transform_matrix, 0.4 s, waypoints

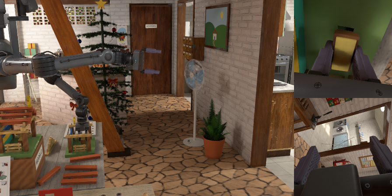R 754 -560 1499, 87 -49 -10, 3 -14 99, 94. L 482 153 871, -1 0 -100, 97 -24 -1, 37. Base. Camera 131 -1899 1692, 37 89 -25, 92 -39 -1
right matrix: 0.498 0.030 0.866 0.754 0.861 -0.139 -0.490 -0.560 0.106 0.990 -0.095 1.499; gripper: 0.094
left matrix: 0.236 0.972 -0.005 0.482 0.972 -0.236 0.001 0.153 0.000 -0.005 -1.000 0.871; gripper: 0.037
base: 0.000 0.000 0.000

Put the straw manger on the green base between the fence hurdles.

right matrix: 0.498 0.030 0.867 0.754 0.861 -0.139 -0.489 -0.559 0.106 0.990 -0.095 1.499
left matrix: 0.238 0.971 -0.001 0.482 0.971 -0.238 0.001 0.155 0.001 -0.001 -1.000 0.866; gripper: 0.027
